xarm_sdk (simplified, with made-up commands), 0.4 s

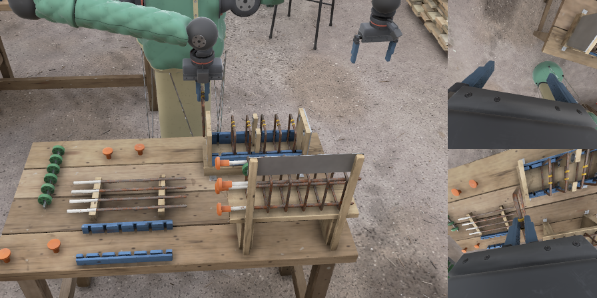R 702 28 321, 0 0 -100, 5 100 0, 11. L 556 606 329, 0 0 -100, 0 -100 0, 110. Base. Camera 1837 -66 1154, -73 10 -68, 13 99 2
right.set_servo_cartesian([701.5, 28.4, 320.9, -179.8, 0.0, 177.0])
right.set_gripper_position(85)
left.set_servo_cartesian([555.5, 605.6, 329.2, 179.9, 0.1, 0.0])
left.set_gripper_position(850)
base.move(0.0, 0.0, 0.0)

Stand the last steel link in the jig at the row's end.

right.set_servo_cartesian([660.0, 80.4, 287.0, -179.9, -0.1, 177.0])
right.set_gripper_position(0)
left.set_servo_cartesian([555.2, 605.9, 329.4, 179.9, 0.1, 0.0])
base.move(0.0, 0.1, 0.0)
